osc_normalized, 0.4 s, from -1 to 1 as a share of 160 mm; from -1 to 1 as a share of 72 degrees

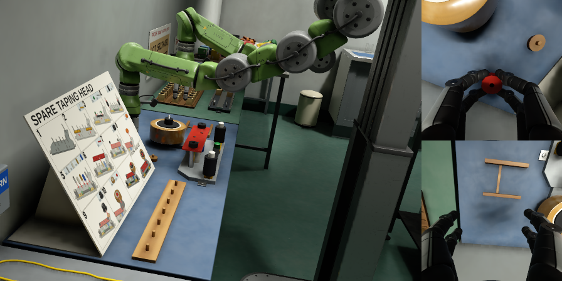R 555 -197 130, 0 0 -100, -13 99 0, 116, tips 19 -67 147, 18 66 147, -18 66 147, -18 -66 147. L 662 116 34, 0 0 -100, -42 91 0, 10, tips 19 13 146, 18 -13 146, -18 -14 146, -18 15 146. Base. Camera 321 1301 525, 6 -93 -35, -99 -12 13

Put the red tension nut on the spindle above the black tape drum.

[-0.002, 0.001, 0.000, 0.000, 0.000, 0.000, -0.84, 0.000, 0.000, 0.000, 0.000, 0.000, 0.000, 0.000, 0.000, 0.000, 0.000, 0.000, 0.000, -0.237, -0.230, 0.311, 0.000, 0.001, 0.211, 1.00, 0.000, 0.000, 0.000, 0.000, 0.000, 0.000, 0.000, 0.000, 0.000, 0.000, 0.000, 0.000, 0.000, 0.000, 0.000]
